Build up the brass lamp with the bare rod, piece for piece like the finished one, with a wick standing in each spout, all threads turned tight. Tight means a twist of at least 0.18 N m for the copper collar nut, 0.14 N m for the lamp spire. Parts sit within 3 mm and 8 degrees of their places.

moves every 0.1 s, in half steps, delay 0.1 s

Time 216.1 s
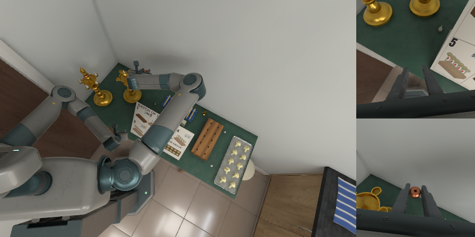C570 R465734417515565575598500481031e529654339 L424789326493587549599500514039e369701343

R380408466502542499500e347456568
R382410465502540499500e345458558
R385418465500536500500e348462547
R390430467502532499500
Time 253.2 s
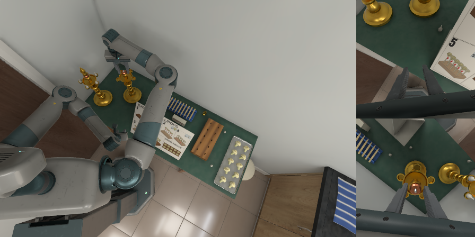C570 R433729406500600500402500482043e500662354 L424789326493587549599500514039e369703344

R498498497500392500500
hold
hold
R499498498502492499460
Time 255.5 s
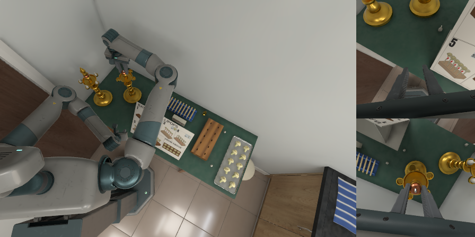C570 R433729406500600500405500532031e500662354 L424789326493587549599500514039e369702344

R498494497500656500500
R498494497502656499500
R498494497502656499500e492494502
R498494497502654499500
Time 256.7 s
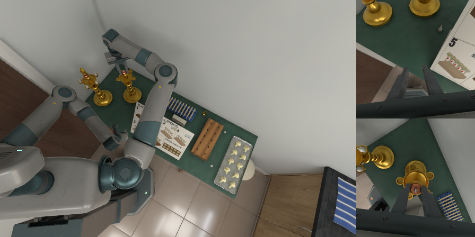C570 R433729406500600500595500532031e500659353 L424789326493587549599500514039e369702344

R498494497500656500500
R498494497500656500500e493484500
R498494497500656500500
R498494497500650500500
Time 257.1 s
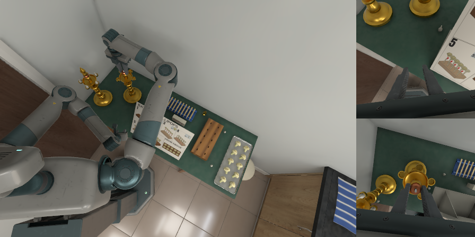C570 R433729406500600500587500451031e500657353 L424789326493587549599500514039e369702344

R498494497500610500500
R498494497502566499500
hold
hold
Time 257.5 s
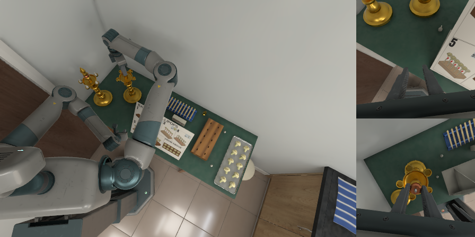C570 R433729406500600500548500412031e500656353 L424789326493587549599500514039e369703344

hold
hold
R498494497500502500514
hold
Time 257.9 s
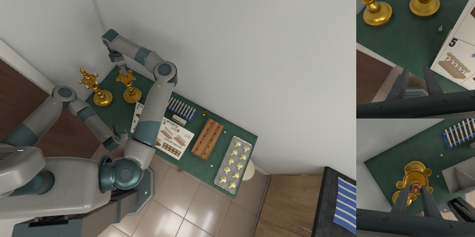C570 R433729406500600500546500411031e500656353 L424789326493587549599500514039e369703344

hold
hold
hold
hold
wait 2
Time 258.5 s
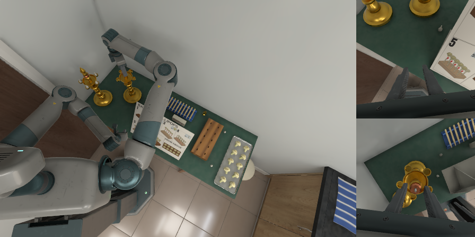C570 R433729406500600500545500411045e500656353 L424789326493587549599500514039e369703344

hold
R498490497
R498482497e495488503
R498462497e494478501
R501446497500500500505e496468498
R514438492500498500500
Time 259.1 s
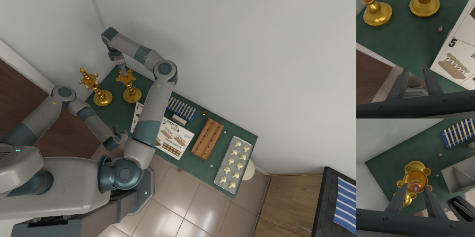C570 R433725406500600500545500411047e500654353 L425789326493587549599500514039e369702344

R535440488502496499500
R569468479501492497500
R601500473502490496500
R623530467501488494500
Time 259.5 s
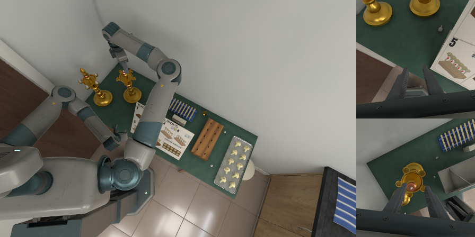C570 R439718405501600501548500412050e504649351 L424789326493587549599500514039e369702344

R631546464503488493500e604522452
R632552463503488493500
R632554463503488493500
R632554463503486493500
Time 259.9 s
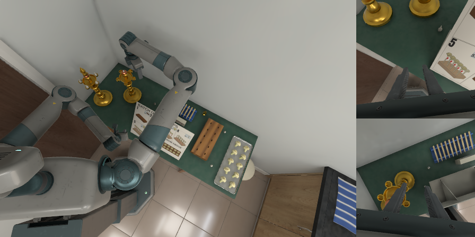C570 R460725400503600503553501415050e520652344 L425789326493587549599500514039e369702344

R632554463503486493500
R632556463503486493500e587530435
R634556462503486493500e584526430
R632554463503484493500
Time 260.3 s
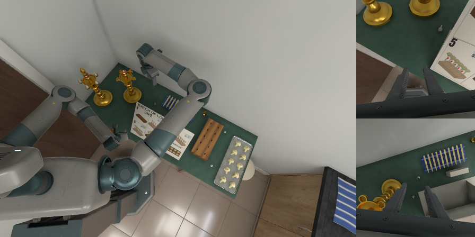C570 R481734395506600505559500420050e536657334 L424789326493587549599500514039e369702344

R632554463505484492500
R632554463505484492500
R633554465506484494500
R633554465506484494500e565524415
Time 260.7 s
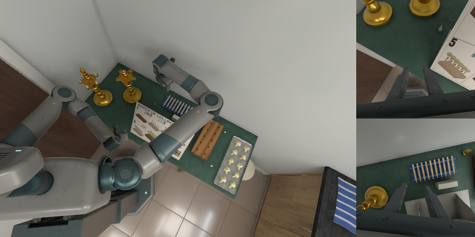C570 R502743390509599508566500425050e548661322 L424789326493587549599500514039e369702344

R633554465506486494500
R633554465506486494500
R633554465506486494500
R633554465506484494500
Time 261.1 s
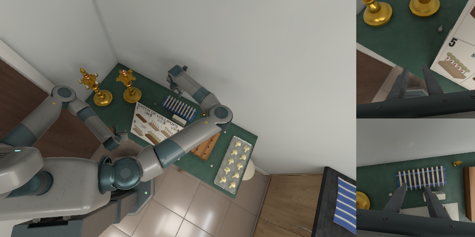C570 R523752385511599512572500431050e559665308 L424789326493587549599500514039e369701344

R633554465506484494500
R632554463506486494500
R633554465506486494500
R633554465506486494500
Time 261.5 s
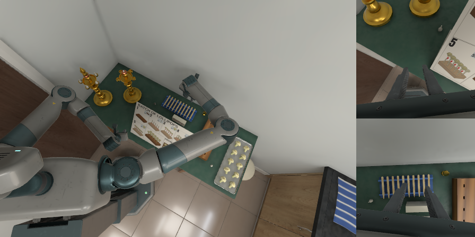C570 R544761380512598516578500437050e565669295 L424789326493587549599500514039e369701344

R633554465506486494500
R631552464506488494500
R627554466507488496500
R615560469505490497500
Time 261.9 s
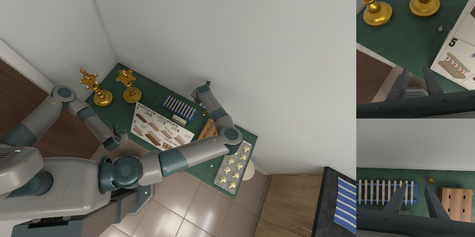C570 R565770375513597519582500443050e569671285 L424789326493587549599500514039e369701344

R596566474505492497500e502510496
R562562483502494496500
R531552490
R510532496
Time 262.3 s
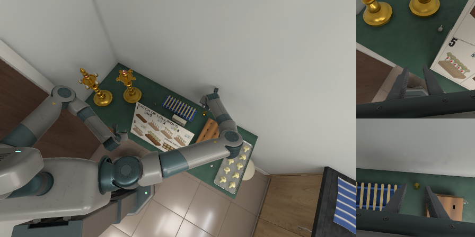C570 R579780371513597521585500447050e570673282 L425789326493587549599500514039e368702344

R502516496502500499500
hold
hold
hold
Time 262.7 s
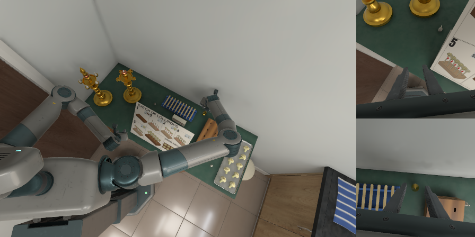C570 R580783371514597522585500447050e570674283 L424789326493587549599500514039e368702344

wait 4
R497498499
hold
hold
hold
R498510497
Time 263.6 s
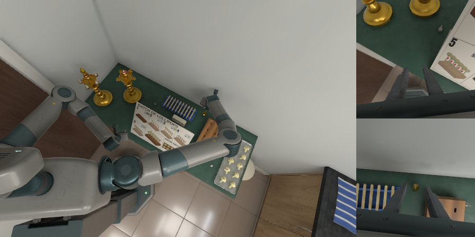C570 R580784372514597522585500447050e569674283 L424789326493587549599500514039e368702344

R497528495
R499556494
R498578497
R498578497
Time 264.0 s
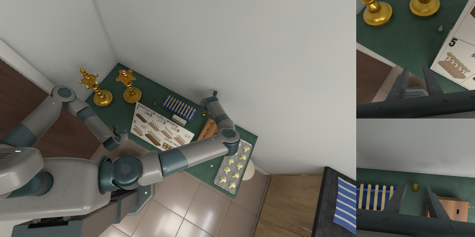C570 R580789371514597522585500447050e569675285 L424789325493587549599500514039e368702344

R498566497
R498544497
R498526497
hold
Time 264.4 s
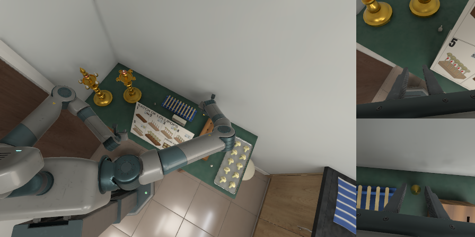C570 R580800371514597522585500447050e567679290 L424789326493587549599500514039e368702344

hold
hold
R497498499500500500460
R497498499500500500460
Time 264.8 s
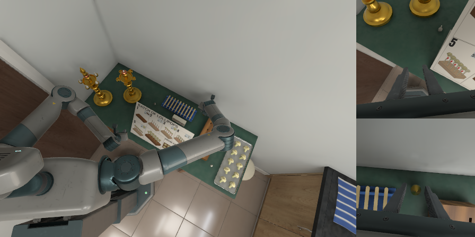C570 R580801371514597522585500447050e566680291 L424789326493587549599500514039e369702344

R497498499500500500460
R498496497500500500490
R498496497500500500490
R498496497500500500490
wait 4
R497490499
R497480499
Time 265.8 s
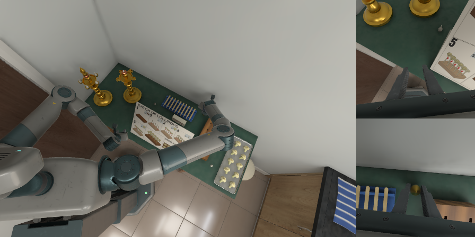C570 R580801371513597522585500447029e566680291 L424789326493587549599500514039e369702344

R497460499
R494444499
R482426502502498499500
R461418505
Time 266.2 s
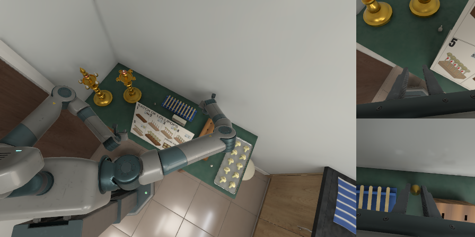C570 R580796371514597522585500447029e567679289 L425789326493587549599500514039e369702344

R433412513500496500500
R407416520500496500500e502472503
R386418525500494500500e496478517
R375420530500494500500e492482526
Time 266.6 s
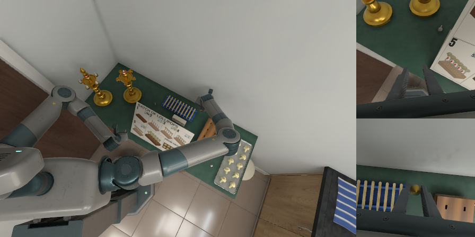C570 R570783374513596523586500448029e569675285 L424789326493587549599500514039e368702344

R371420530500494500500e489486535
R368422530500494500500e486486542
R368422530500494500500e483484548
R368422530500492500500e478484556
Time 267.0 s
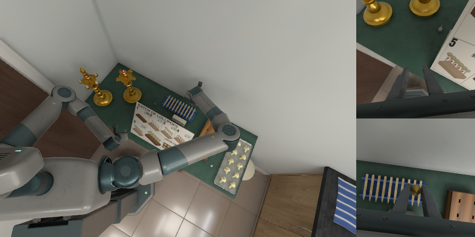C570 R550771379513596523587500451029e568671289 L424789326493587549599500514039e368702344

R368422530500492500500e473482563
R368422530500492500500
R368422530498492501500
R368422530498492501500
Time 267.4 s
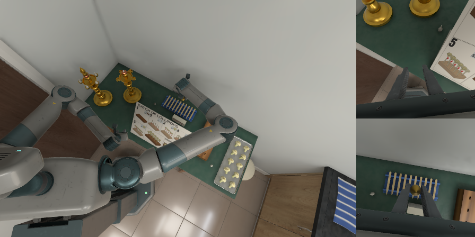C570 R530760383512596523589500455029e564669297 L424789326493587549599500514039e369702344

R368422530500492500500
R368422530500492500500e448472584
R368422530e444466584
R367422528500494500500e437460585
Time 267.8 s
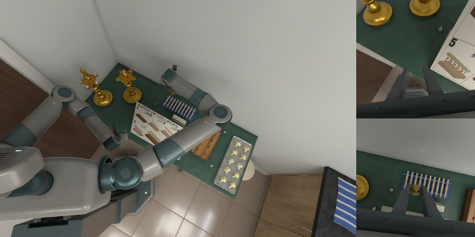C570 R510748389511597523591500458029e558665309 L424789326493587549599500514039e369702344

R368422530500492500500
R368422530500492500500
R368422530500492500500
R368422530501494502500
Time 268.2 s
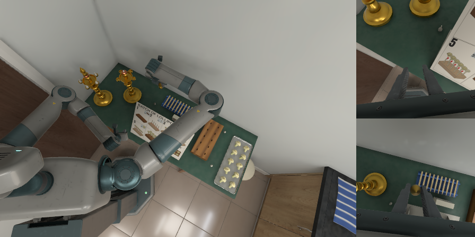C570 R489737394510597524592500462029e548659322 L424789326493587549599500514039e369702344

R367422528501494502500e412456575
R367422528500492500500
R368420530502492499500
R368422530500492500500
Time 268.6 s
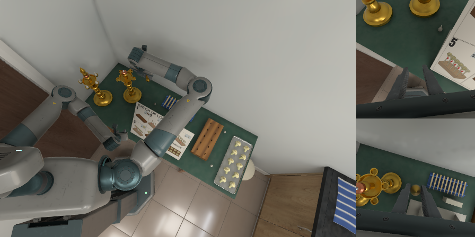C570 R469725398509597524594500465029e535653334 L424789326493587549599500514039e369702344

R366422531
R368424530501494502500e389458556
R370426529503494501500
R376432527503494501500
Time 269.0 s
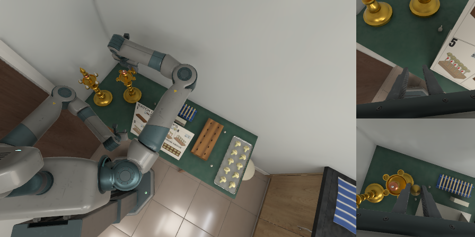C570 R449714404508597524595500468029e519646343 L424789326493587549599500514039e369702344

R401458519
R430484512
R463500504
hold
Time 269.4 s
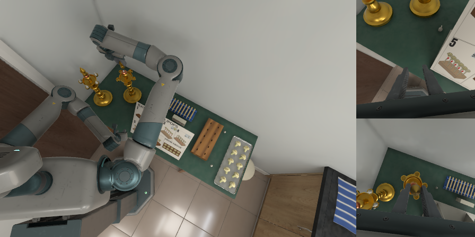C570 R434708407508597525596500470029e504642349 L424789326493587549599500514039e369702344

hold
hold
hold
hold
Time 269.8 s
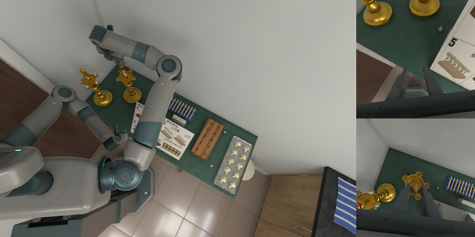C570 R433708407507597525596501471029e503642350 L425789326493587549599500514039e369702344

R496496498499500498500
R499498498
R499504498
R501514497
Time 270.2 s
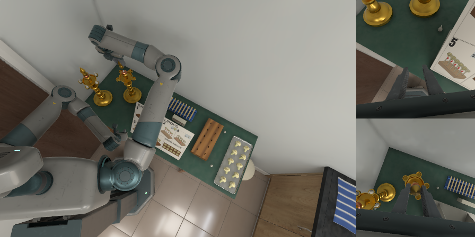C570 R433708407508597525596500470029e503642350 L424789326493587549599500514039e369702344

R499530498
R499544498
R499546498
R499540498
